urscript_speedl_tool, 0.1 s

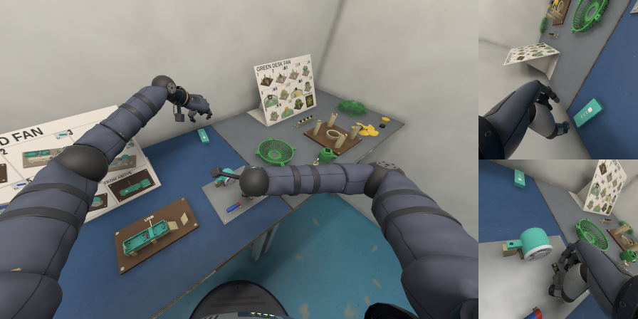R 25 501 344, -10 99 5, 22 -3 98, 14, tips 17 26 106, 17 68 107, 6 43 74, -10 40 66, -21 39 60. L -171 385 629, -17 89 42, -92 0 -39, 29, tips 15 -16 124, 15 -77 125, 6 -44 74, -10 -40 66, -22 -39 59. Base. Camera 504, 0 72 70, 100 0 0

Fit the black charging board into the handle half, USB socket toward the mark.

speedl(in_tool([0.000, 0.000, 0.000, 0.00, 0.00, 0.00]), a=5) # right
rq_move(216) # right
set_thumb([0.000, 0.000, 0.000]) # right
set_index([0.000, 0.000, 0.000]) # right
set_middle([0.000, 0.000, 0.000]) # right
set_ring([0.000, 0.000, 0.000]) # right
set_little([0.000, 0.000, 0.000]) # right
speedl(in_tool([0.000, 0.000, 0.000, 0.00, 0.00, 0.00]), a=5) # left
rq_move(177) # left
set_thumb([0.000, 0.000, 0.000]) # left
set_index([0.000, 0.000, 0.000]) # left
set_middle([0.000, 0.000, 0.000]) # left
set_ring([0.000, 0.000, 0.000]) # left
set_little([0.000, 0.000, 0.000]) # left
set_base([0.000, 0.000, 0.00])
